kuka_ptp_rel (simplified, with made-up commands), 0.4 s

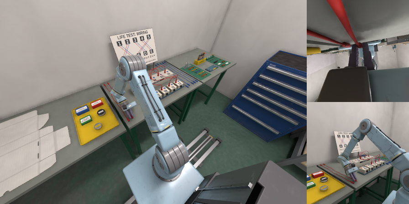R joints 8 48 14 103 -33 89 -16, 444 18 871, -70 0 -71, 0 -100 0, 11. Torso joints 512. Base. Camera 4 137 1498, 54 -40 -74, -60 -80 0

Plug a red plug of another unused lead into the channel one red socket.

PTP_REL {A1 2.21, A2 -11.66, A3 0.34, A4 3.83, A5 2.14, A6 4.25, A7 -0.82}
GRIP(0.0)
